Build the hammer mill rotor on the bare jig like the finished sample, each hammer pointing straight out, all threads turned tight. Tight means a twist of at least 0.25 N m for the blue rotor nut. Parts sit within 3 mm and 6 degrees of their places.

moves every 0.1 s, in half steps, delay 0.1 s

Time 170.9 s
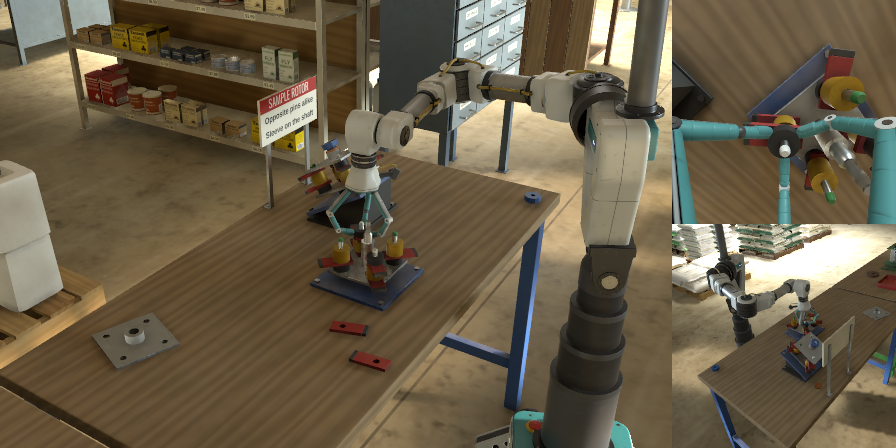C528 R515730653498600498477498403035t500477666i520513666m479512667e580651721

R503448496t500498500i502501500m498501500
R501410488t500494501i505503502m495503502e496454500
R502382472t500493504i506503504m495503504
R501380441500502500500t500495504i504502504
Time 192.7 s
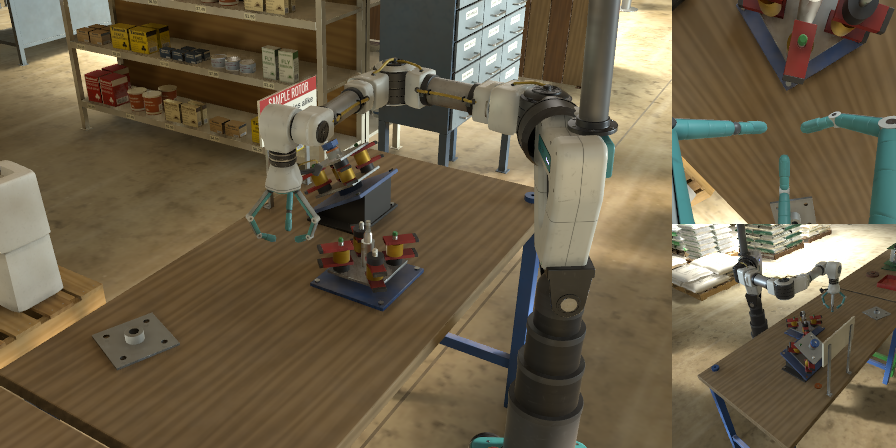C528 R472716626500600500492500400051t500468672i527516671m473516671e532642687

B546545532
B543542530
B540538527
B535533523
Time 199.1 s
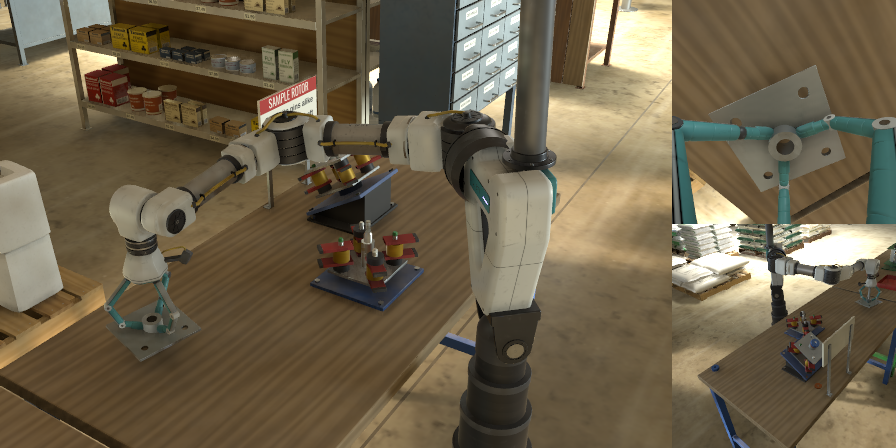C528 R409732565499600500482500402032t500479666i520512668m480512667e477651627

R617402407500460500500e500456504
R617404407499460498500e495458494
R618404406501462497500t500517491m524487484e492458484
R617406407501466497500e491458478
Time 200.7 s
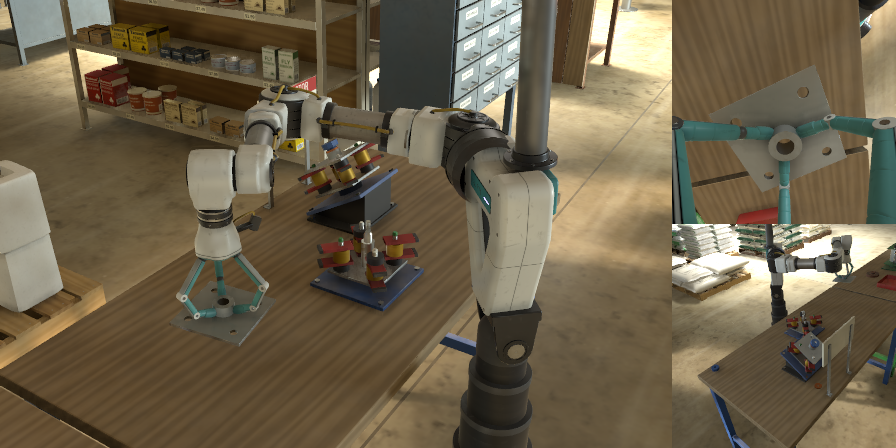C528 R450702534500600500522500402032t500479666i520512667m480512667e475635622

B488481487
B481471481
Rt500516493i476486483 B475462476
B470455471
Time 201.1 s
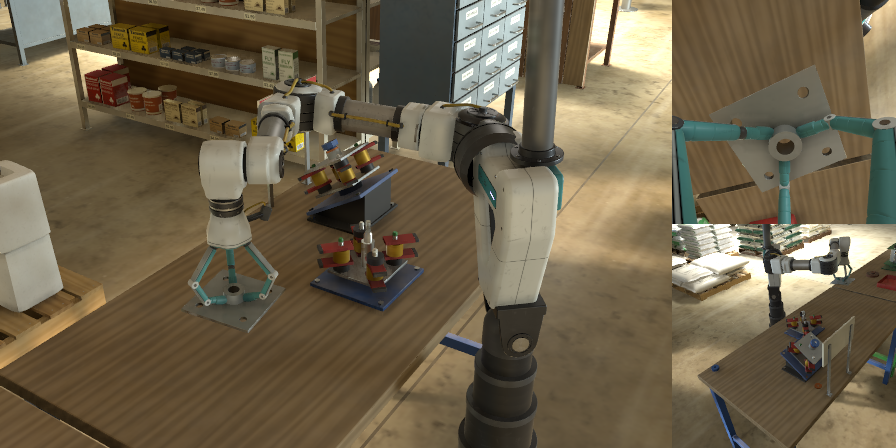C528 R454702548500600501517501402032t500479666i520512667m480512667e481635634

B466450467
B464447464
B463446463
B463447463
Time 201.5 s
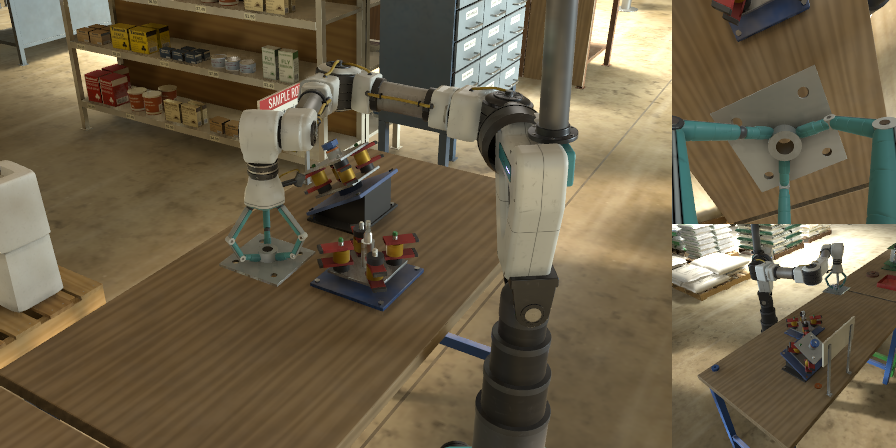C528 R468702585500600500507500400032t500479667i520512667m480512667e503635666

B463449464
B466452467
B471457471
B476464475
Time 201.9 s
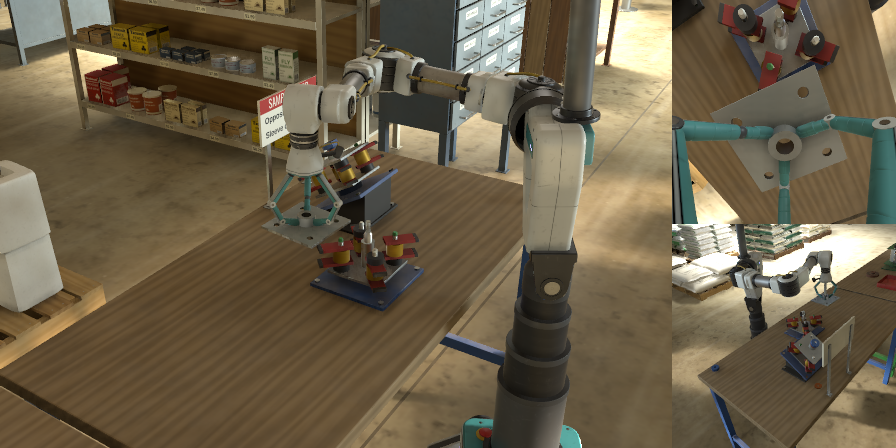C528 R486702620500600499497499400032t500479667i520512667m480512667e529635696

B481472481
B488481488
B495491494
hold
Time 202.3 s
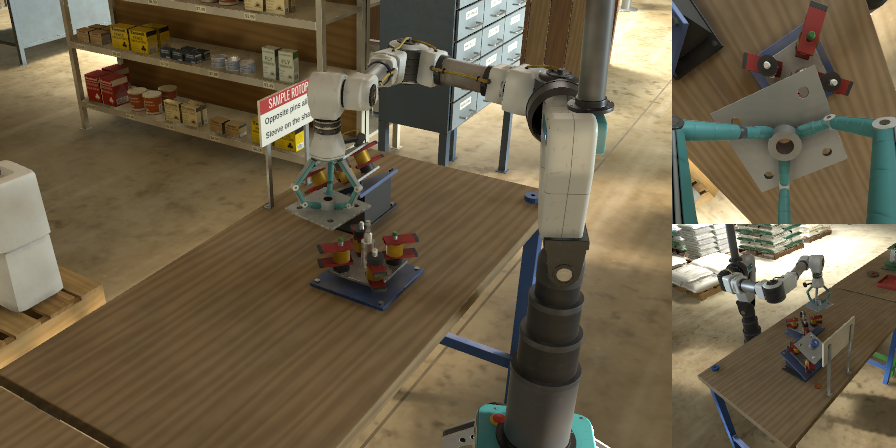C528 R496701636499600499492499400032t500479667i520512667m480512667e544635711

hold
hold
hold
hold
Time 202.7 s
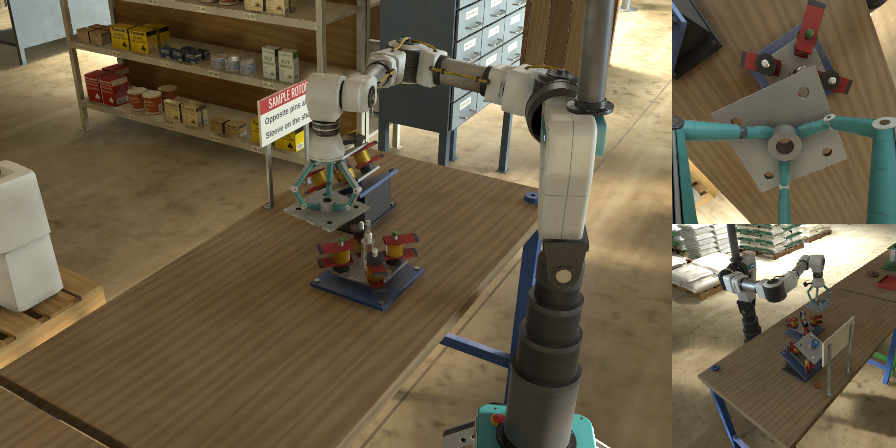C528 R495702634500600500492500400032t500479667i520512667m480512667e545635711

hold
hold
hold
hold
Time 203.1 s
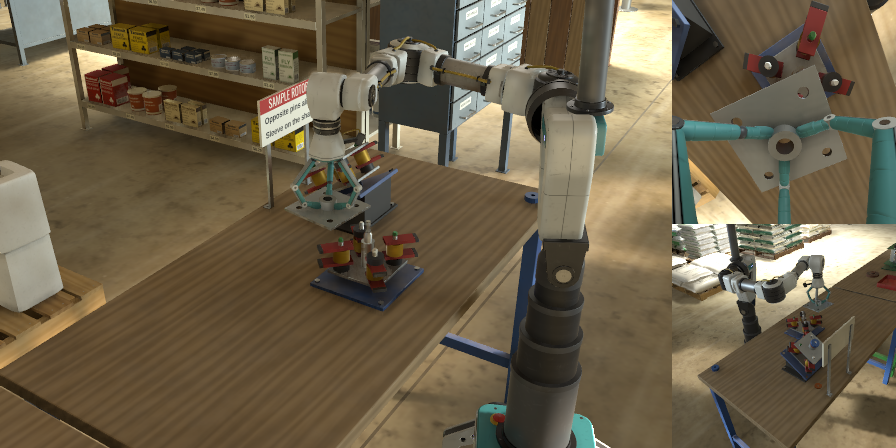C528 R496702636500600500492500400032t500479667i520512667m480512667e546635713

R514494475500490500500
R522498455500482500500
R526508449500480500500
R521518458500484500500t500516493i476486482m526488482
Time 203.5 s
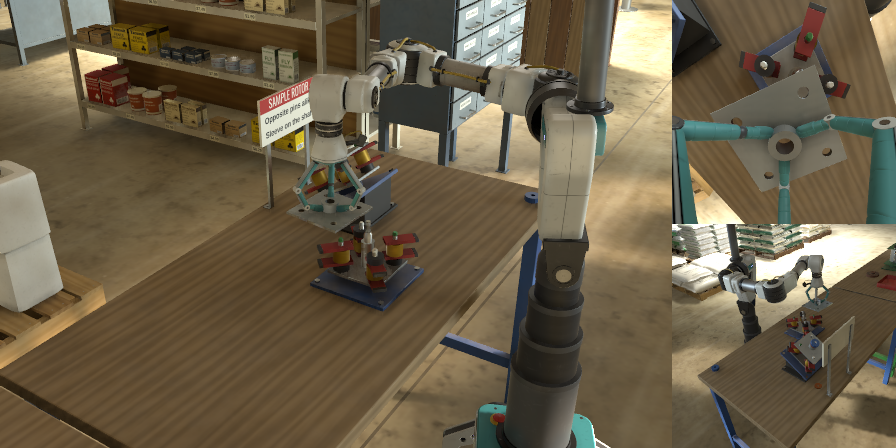C528 R497702632500600500498500400032t500479667i520512667m480512667e545635711

R514520475500490500500
R507518487
R504508496
hold
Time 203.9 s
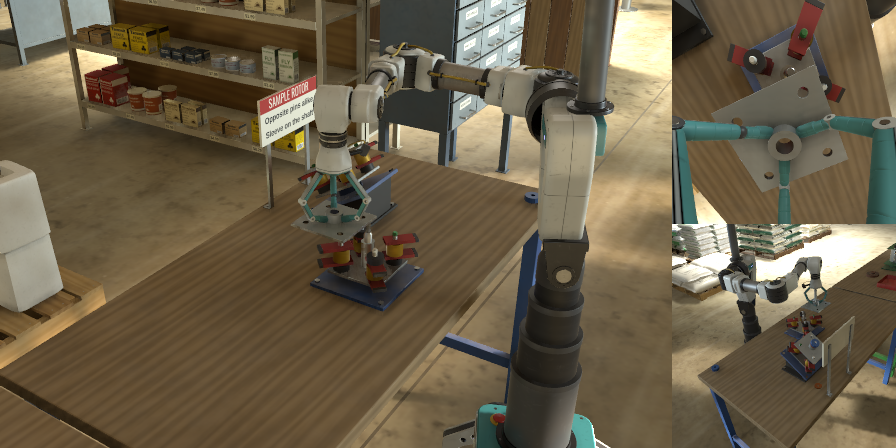C528 R499706628500600500503500400033t500479667i520512667m480512667e543638709

hold
hold
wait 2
R524494508
R548494518
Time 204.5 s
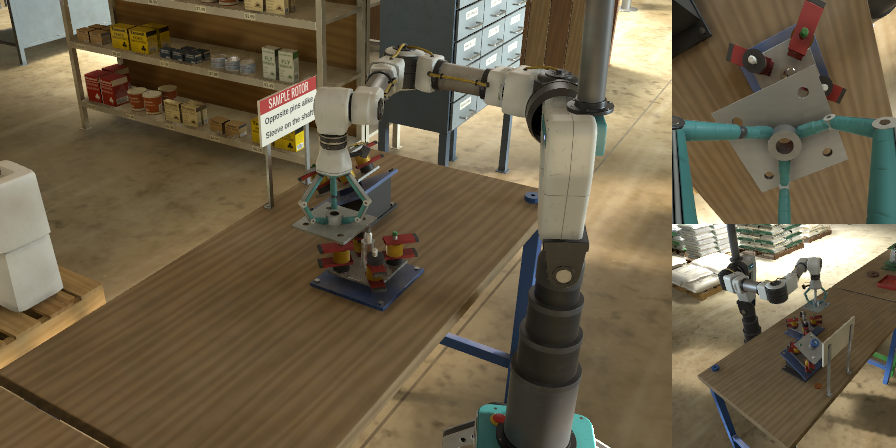C528 R499707628500600500503500400033t500479667i520512667m480512667e543638709

R572496531
R586496537
R589504538
R583514536e546508555
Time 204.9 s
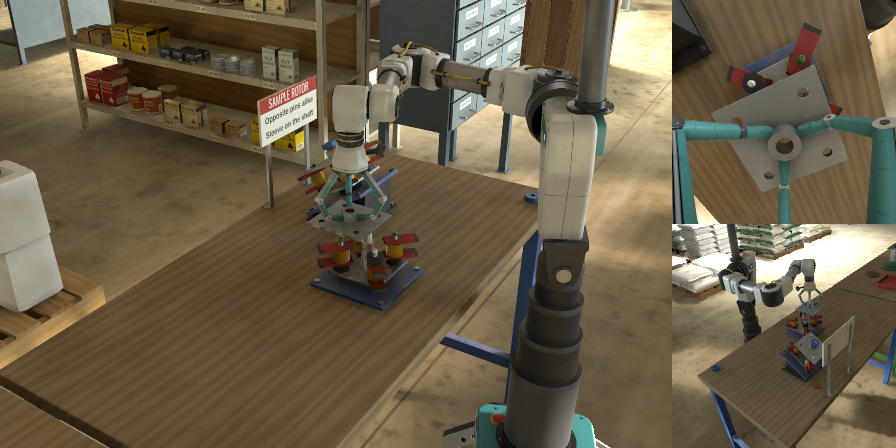C528 R510708633500600499503499400033t500479667i520512667m480512667e548639716

R559532524e533518539
R533548512e520526521
R514548502e509530509
R505540497e504526504
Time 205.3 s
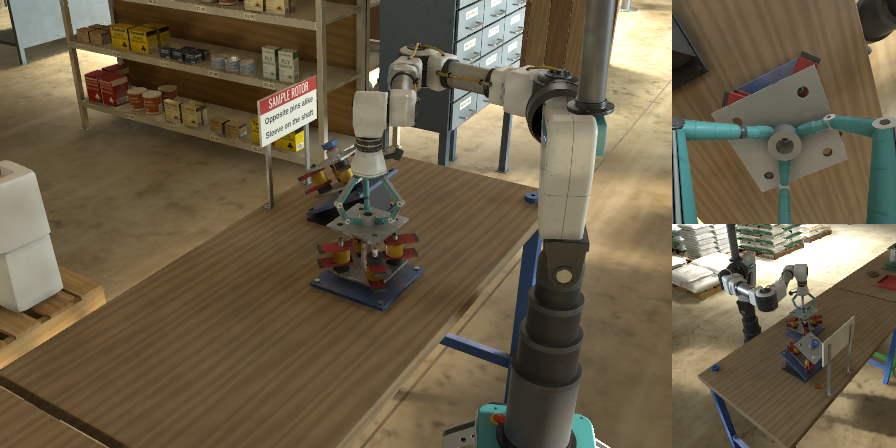C528 R519714638500600499503499400033t500479667i520512667m480512667e553642723

R503530496e504520503
R504526498e504516503
R502524499e504514503
R504524498e504514503
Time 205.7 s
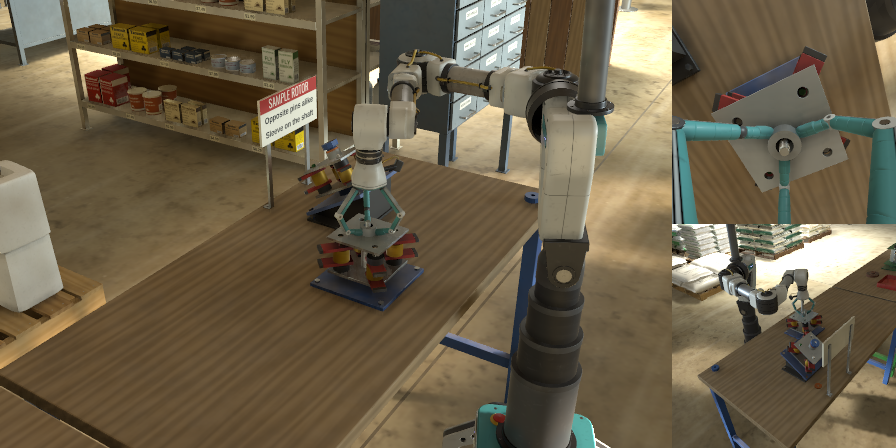C528 R519721638500600500503500400033t500479667i520512667m480512667e553646723

R501514497
hold
R503496496
hold
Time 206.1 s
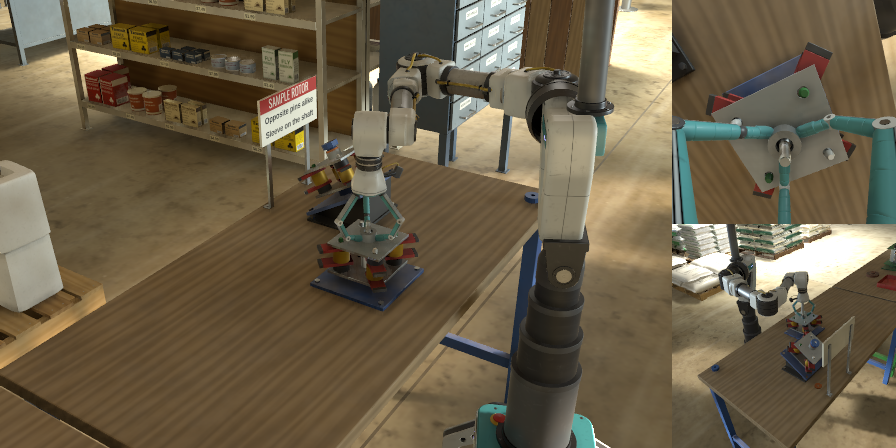C528 R519724638500600500503500400033t500479667i520512667m480512667e553648723

hold
R504498498t500508496i486493492m514494492
Rt500499500i500500501m501500500
R502496499m499500500
R501492497t500499500i502501500m499501500
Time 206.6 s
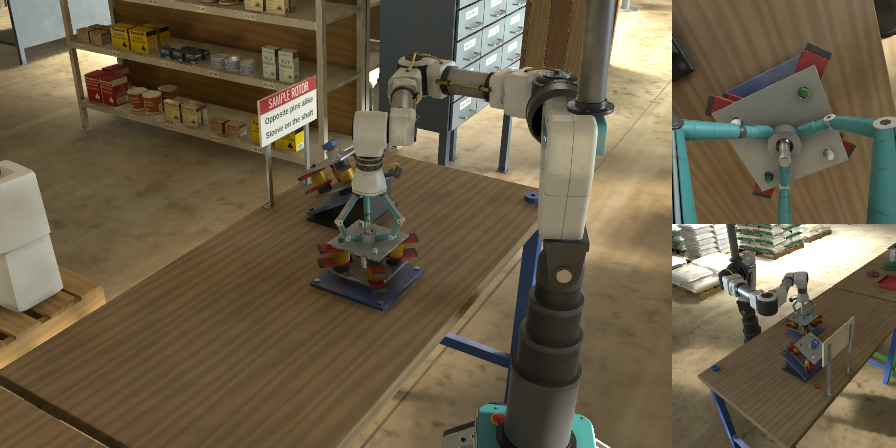C528 R519724638500600499503499400034t500477668i521512668m480512668e553648723

R501470497t500498500m499501500
R501442502t500497499i502501499m498501499
R502408521t500493500i505503501m495502500
R502384548t500495500i504502500m496502500
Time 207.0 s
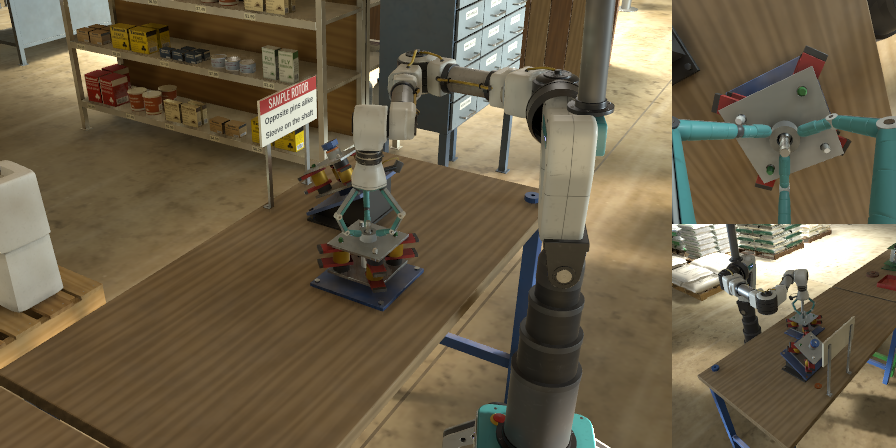C528 R519719638500600499503499400040t500474667i523514667m477514667e553646723

R502384589i502501500m498501500
R503398622e589452574
R503424647e611468585
R503446660e617480580
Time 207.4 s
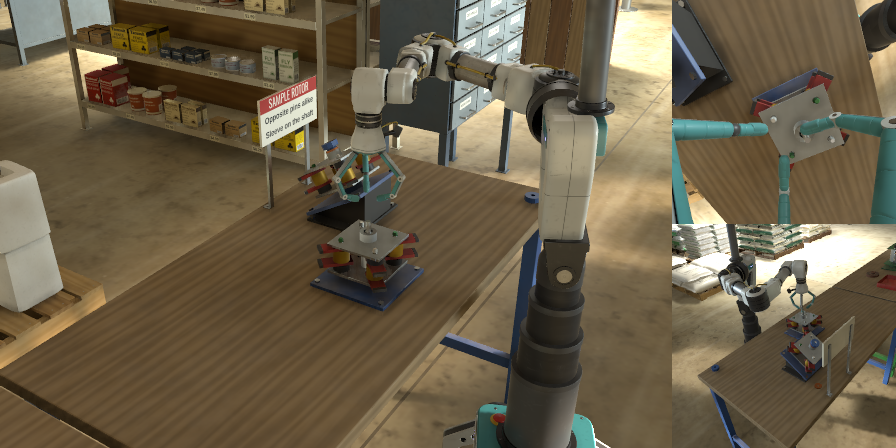C528 R518702652500600499503499400047t500470668i526515668m474515667e561637730

R502464667
R502476672
R500482673
R502486672
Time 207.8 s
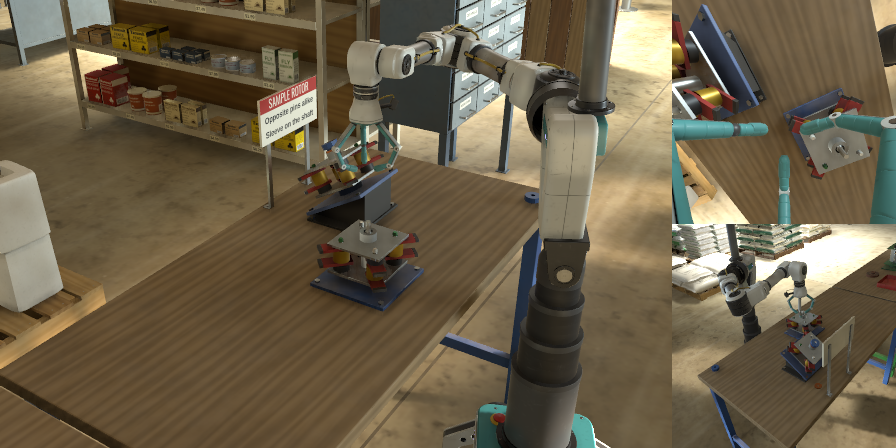C528 R518696679500600499503499400047t500470668i526515668m474515667e580635743

R502488672503500501500
R502488672e589506529
R503488674e584502525
R503486674
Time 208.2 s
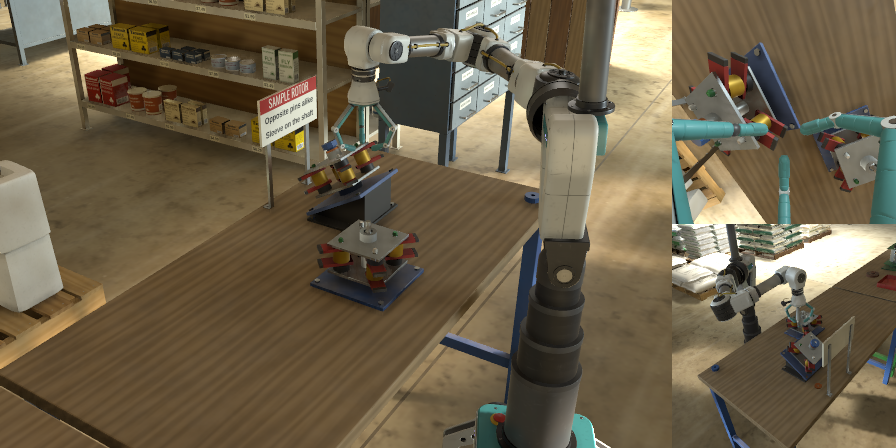C528 R518695703500600499504499400047t500470668i526515668m474515667e596637750

R501486674
R503488674
R503492674
R502496672503498501500
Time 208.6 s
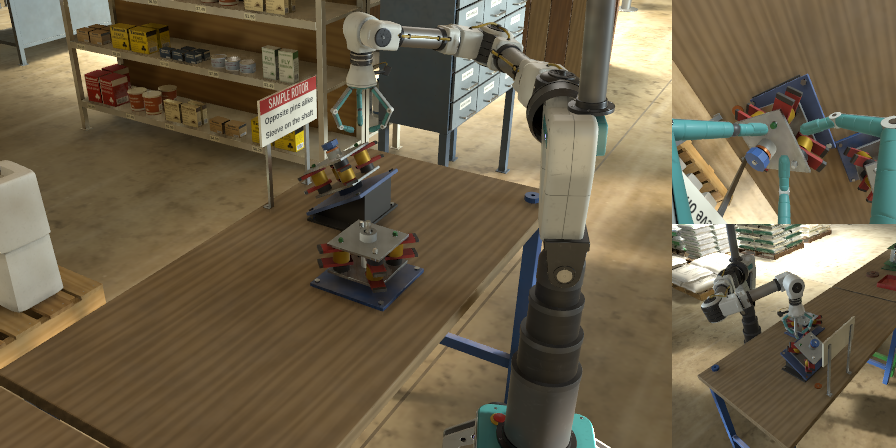C528 R517693735500600499504499400047t500470668i526515668m474515667e605638752

R501510670e510504502
R503530665e498502501
R504562653
R502590636
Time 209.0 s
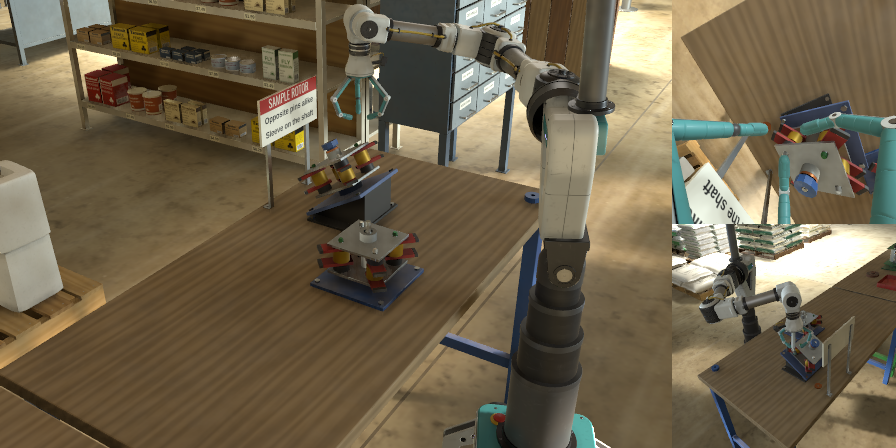C528 R517696762500600499504499400047t500470668i526515668m474515667e608638753

R502620611
R503640586
R503652559
R504652538
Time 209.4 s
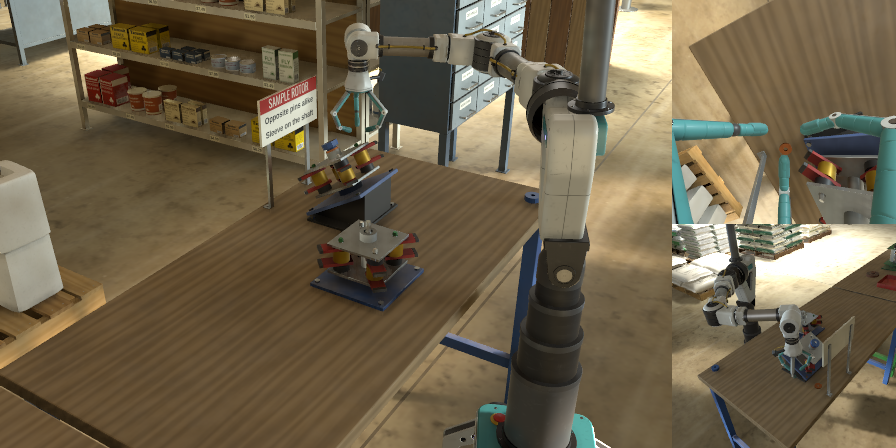C528 R516715780500600499504499400047t500470668i526515668m474515667e605642752

R501630520503500501500
R502598508
R503558501
R504528498
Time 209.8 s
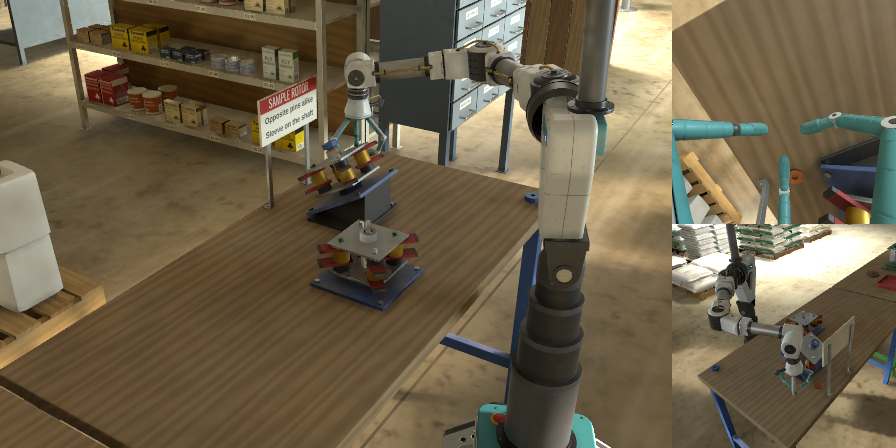C528 R516735784500600499504499400047t500470668i526515668m474515667e603648752

hold
hold
hold
hold
R492496488t500494514i505503514m495503514
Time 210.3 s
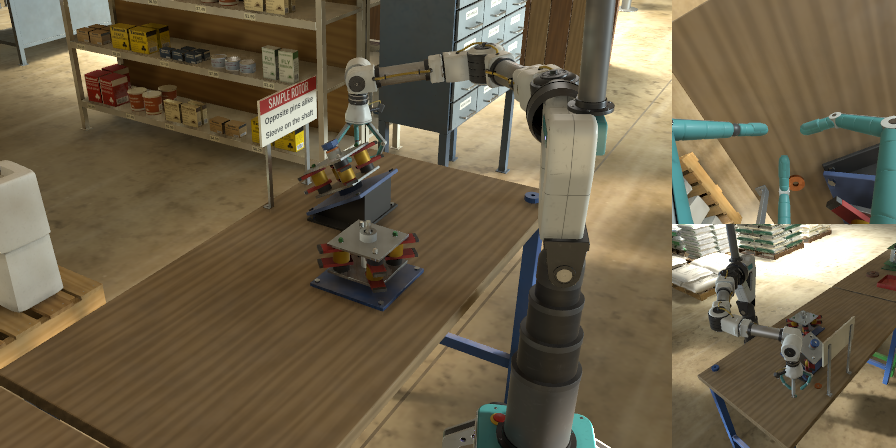C528 R516738784500600500504500400047t500470668i526515668m474515667e603649751

R480498479t500489529i510505529m490505529e477498494
R471498470t500487527i512507527m488507528
R467498465t500491515i509505516m490505516
R468500464t500494505
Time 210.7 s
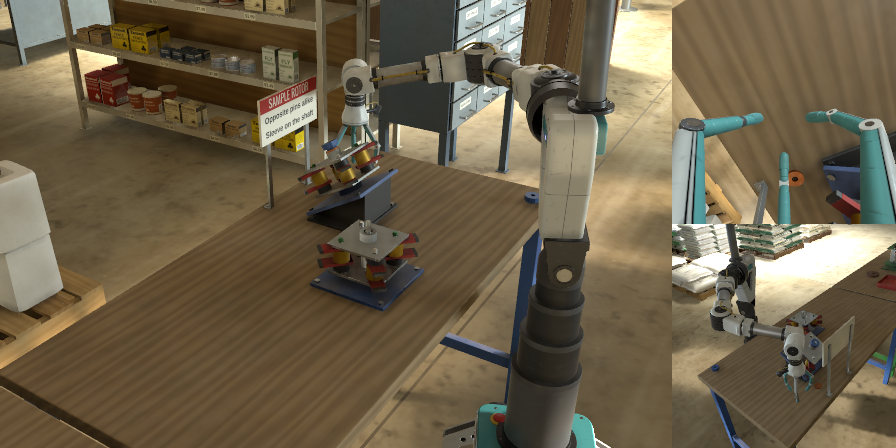C528 R513738781500600500504500400076t500456697i539522697m461522697e601649751

R468500464i502501501m498501501
R468500464t500498500
R468500464
R472500463
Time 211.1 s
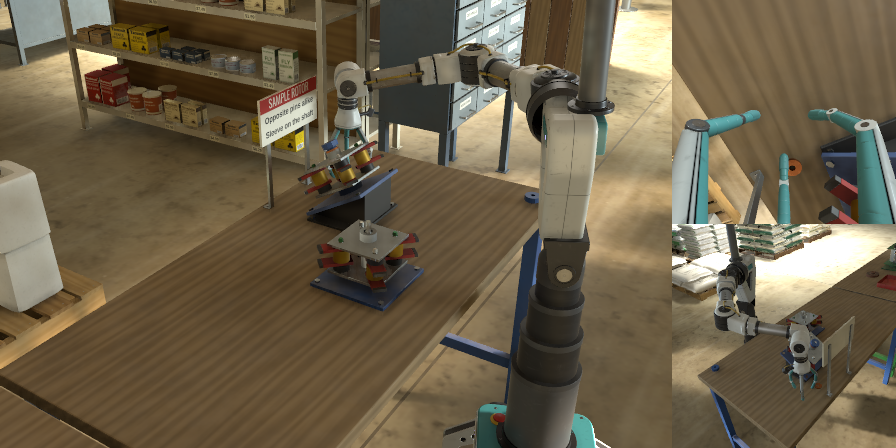C528 R508739776500600500504500400084t500452700i542524699m458524700e597649750

R473500460
R476502461
R477504463
R483510471
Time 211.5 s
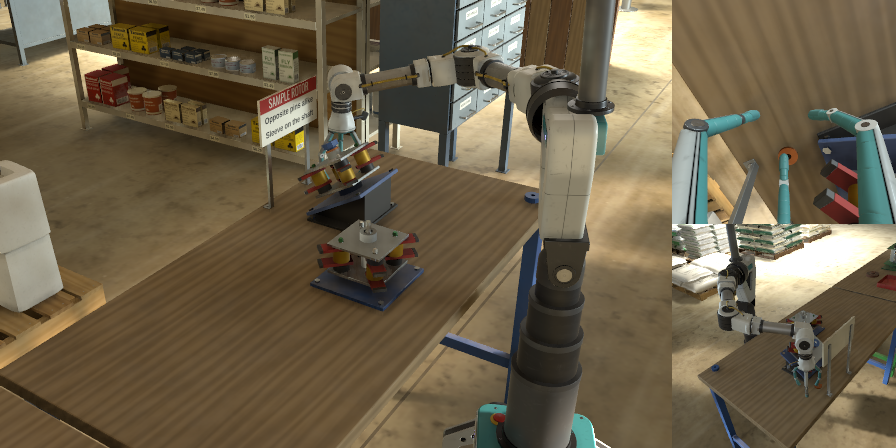C528 R504739770500600500504500400085t500451699i542524699m458524700e593650749

R489512479
hold
hold
hold
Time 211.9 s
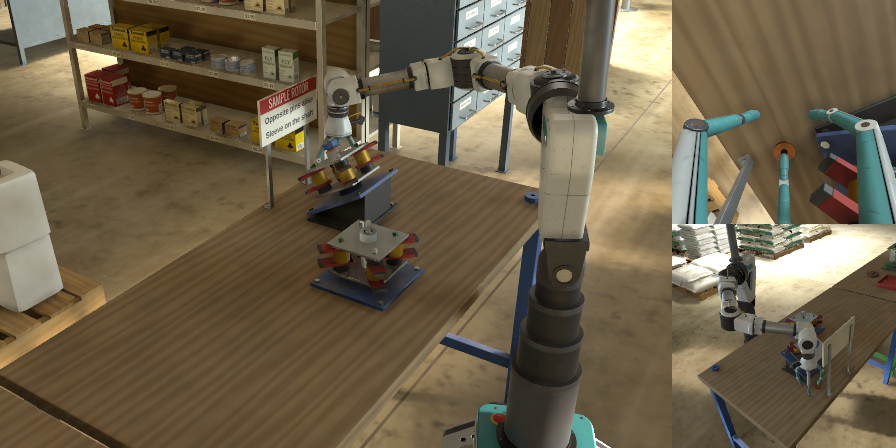C528 R502741767500600500504500400085t500451699i542524699m458524700e591651748

R501498497
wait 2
R504502498
R505508497
R506512499
R505512502
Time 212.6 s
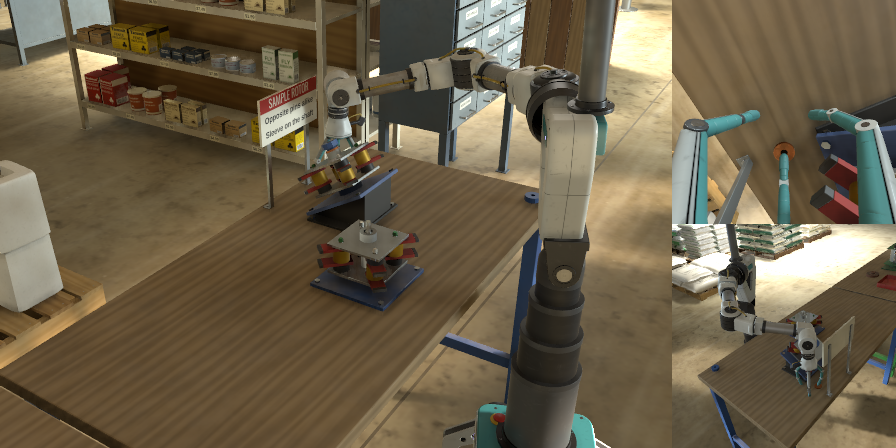C528 R502742767500600500504500400085t500451699i542524699m458524700e591652748

R511506508
R515502517
R523498528
R530498536
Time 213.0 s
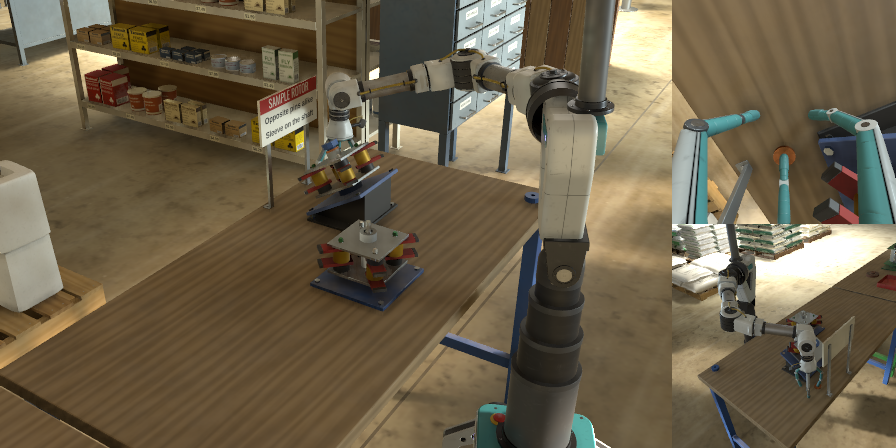C528 R503744769500600500504500400085t500451699i542524699m458524699e592652748

R536498540
R538496539500504500500
R542496535500510500500
R545496531500516500500e529492508
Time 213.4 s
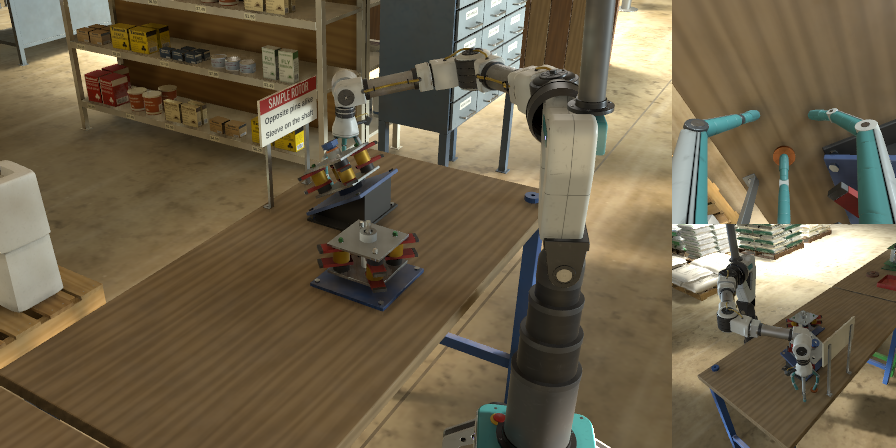C528 R507744775500600500504500400085t500451699i542524699m458524699e595652749

R548496525500522500500
R551496521500526500500
R552498518500528500500
R551498517500528500500
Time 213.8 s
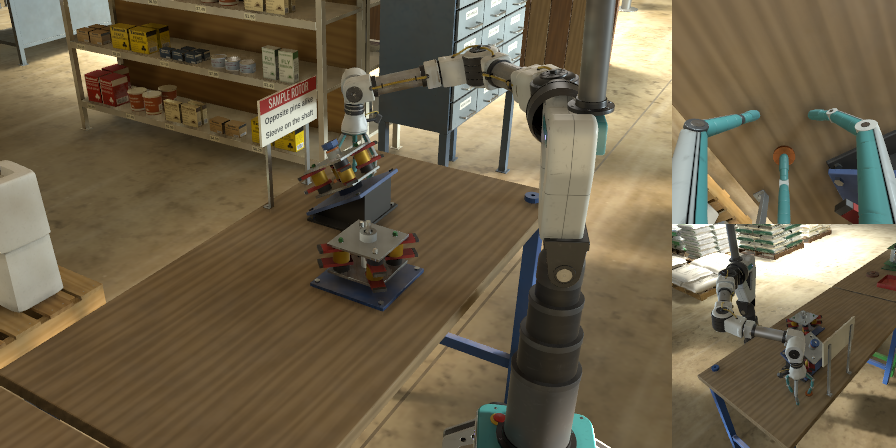C528 R514744780500600500494500400085t500451699i542524699m458524699e601651751

R543496514500524500500
R532494511502516499500
R521486505500510500500
R513480503
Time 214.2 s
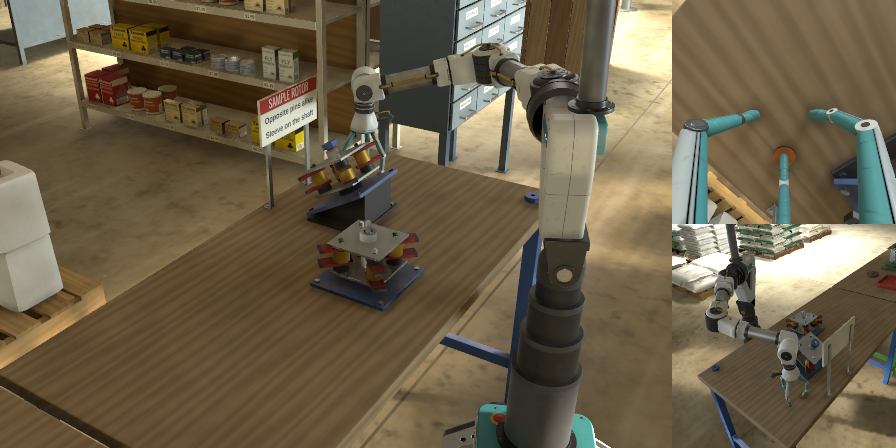C528 R521744783499600500480500402085t500451699i542524699m458524699e607650752

R506480499500502500500
hold
hold
hold
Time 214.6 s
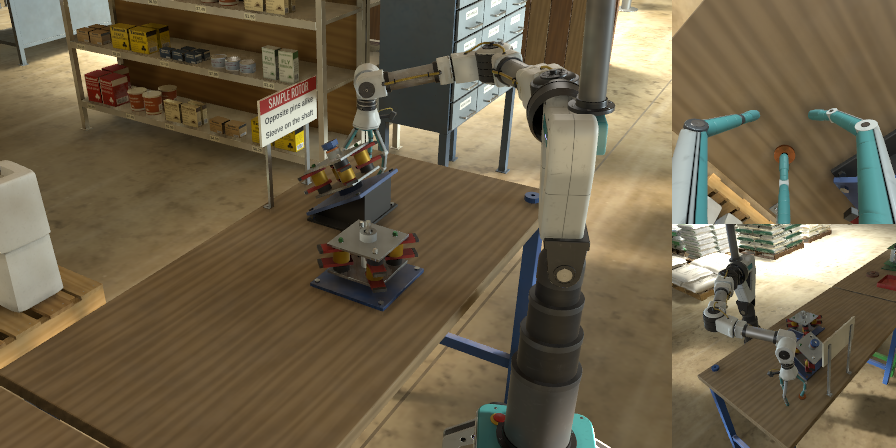C528 R523742783500600500478500402085t500451699i542524699m458524699e609649753

R501496497
hold
hold
R501496497
hold
R501494497
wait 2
R501496497
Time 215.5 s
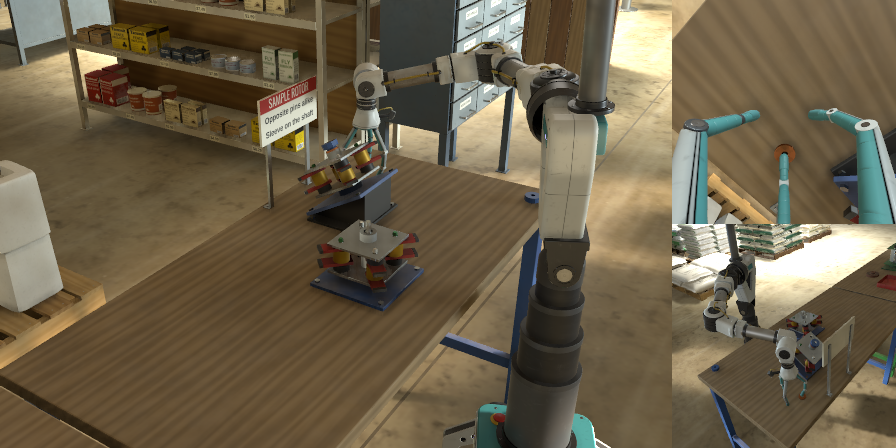C528 R522742783500600500478500402085t500451699i542524699m458524699e609649753

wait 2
R496496496t500506500i495497500m505497500
R489496492t500511487i490494486m510494488
R478496489t500512481i490494481m510494482
R472498485t500511471i491495472m510495472
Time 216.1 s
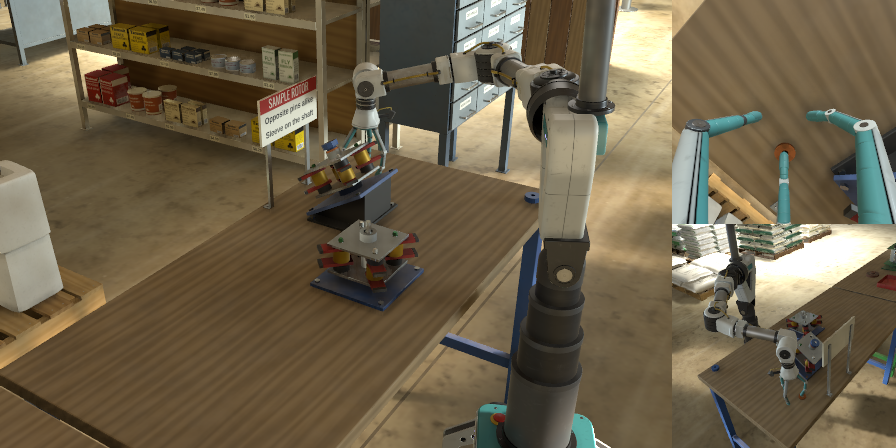C528 R522741783500600500478500402071t500458696i536521696m464521697e608649752

R468498485t500505495i496498499m504498498
R465500484t500513495i485491493m516491493
R465502484t500502493i499499492m501499491
R467504483t500508492i490494491m510494491
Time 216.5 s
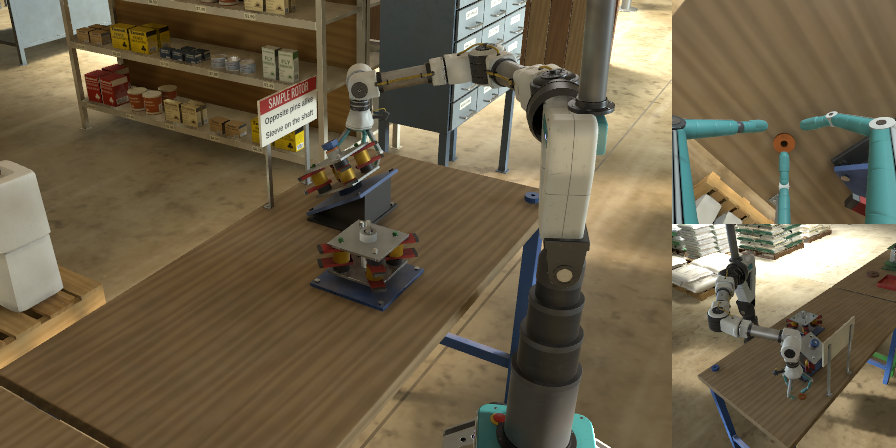C528 R517742781500600500478500402044t500471678i524514680m476514681e603650751

R470506486t500515486i484491483m516491483
R476508488t500496499i505503498m495503498
R482510491
R489508492
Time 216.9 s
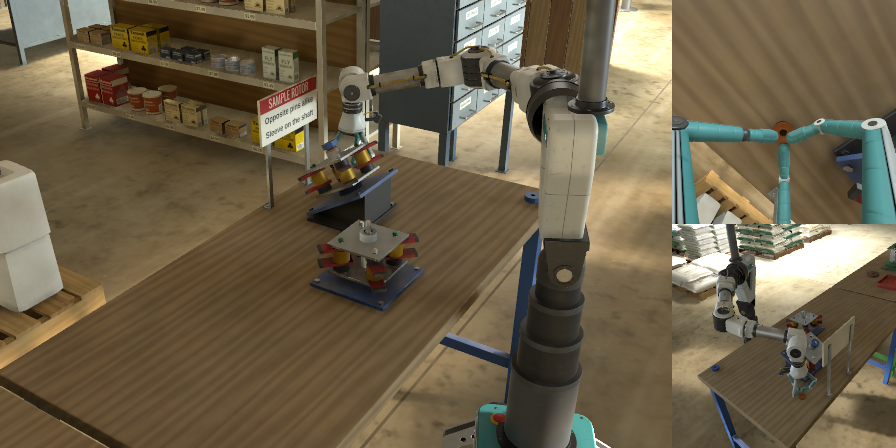C528 R512743779500600500478500402014t500483663i510506662m490506663e598651750

R495504494
hold
hold
R501498497
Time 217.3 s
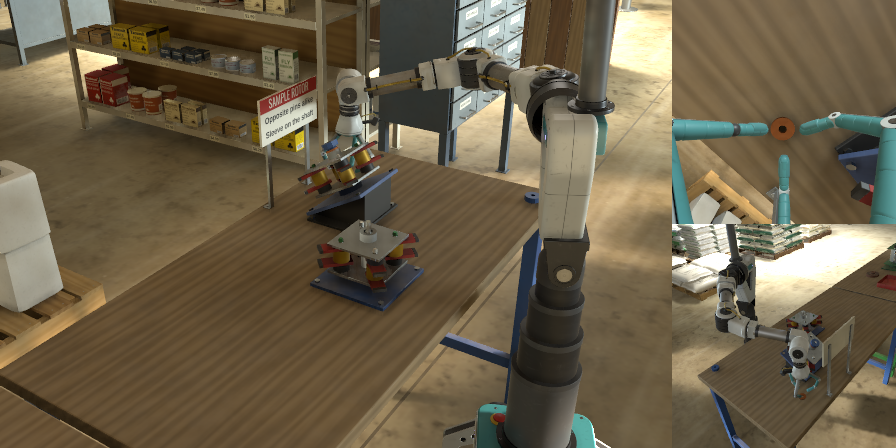C528 R510745779500600500478500402047t500470668i526515667m475515668e597652749

hold
hold
R501512497
R501526497
R503538496e481512494
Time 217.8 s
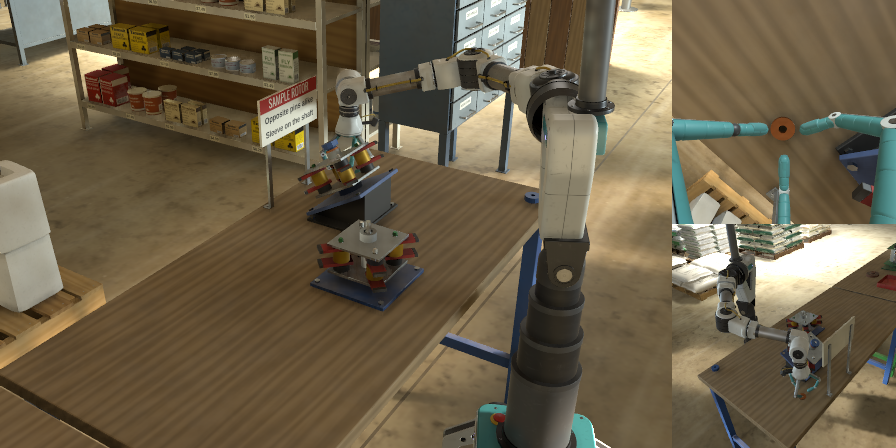C528 R510745779500600500478500402047t500470668i526515667m475515668e596652749

R504540498
R504534498
R504526498
R501516497
